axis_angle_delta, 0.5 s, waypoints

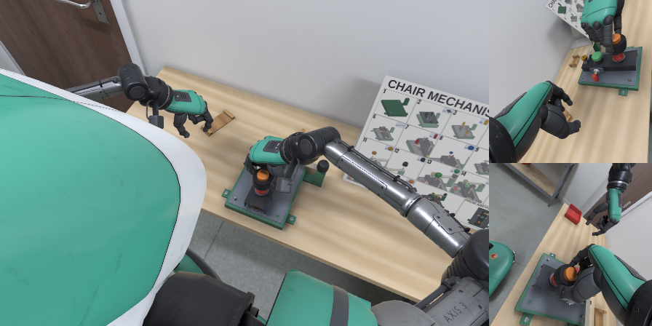R 407 -28 950, 1 0 -100, 12 99 0, 27, tips 16 17 124, 15 74 125, 6 43 66, -9 41 58, -21 40 53. L 456 179 962, 0 0 -100, -71 70 0, 21, tips 15 -21 124, 15 -72 125, 6 -44 75, -10 -40 66, -21 -39 60. Base. Camera 9 -166 1664, 49 23 -84, 41 -91 -1

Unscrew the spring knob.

right position: -0.1 0.2 0.1; rotation: 0.00 0.00 1.00 56.9; gripper: 1.2; thumb: -0.1 1.8 -0.4; index: 0.2 -1.8 -0.4; middle: 0.0 0.1 -0.3; ring: -0.1 0.2 -0.3; little: 0.0 0.1 -0.2
left position: 0.0 0.0 0.0; gripper: 2.2; thumb: 0.0 0.0 0.0; index: 0.0 0.0 0.0; middle: 0.0 0.0 0.0; ring: 0.0 -0.1 -0.1; little: 0.0 0.0 -0.1
base: 0.0 0.0 0.0
